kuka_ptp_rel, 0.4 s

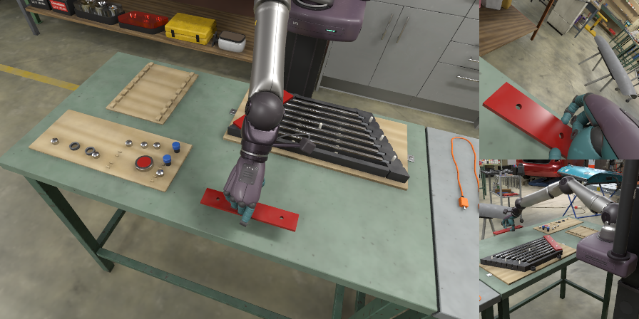R joints 12 77 34 46 -53 30 25, 817 23 901, 0 0 -100, 100 1 0, 23, tips 17 20 106, 17 73 108, 6 45 63, -10 42 57, -22 41 51. Torso joints 760. Base. Camera 1173 93 1525, -61 -17 -77, -32 95 4

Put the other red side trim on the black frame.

PTP_REL {A1 -1.65, A2 -8.10, A3 -3.86, A4 7.76, A5 0.03, A6 1.30, A7 9.14}
GRIP(8.1)
SET_ring({ring_x -0.6, ring_y 0.9, ring_z -1.0})
